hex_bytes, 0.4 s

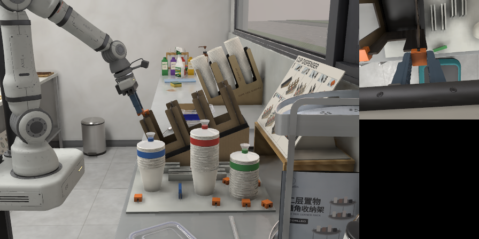R -152 344 1412, 37 93 0, 0 -1 -100, 23. Camera 573, 0 26 96, 100 1 0

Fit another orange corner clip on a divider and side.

8027F9839800800800FF6
